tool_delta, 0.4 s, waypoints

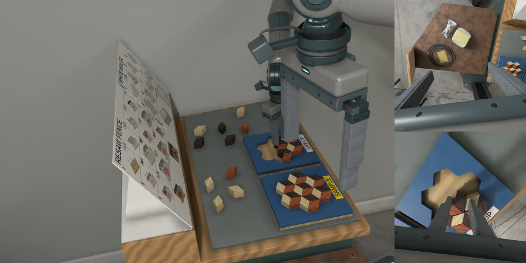R 187 891 1220, 0 100 0, 79 0 62, 39. L 133 406 504, 0 100 0, -39 0 92, 128. Base. Camera 955, -7 56 83, 99 13 0

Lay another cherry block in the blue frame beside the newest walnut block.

R609591483500499522500 L500500500500500500500 B500500500
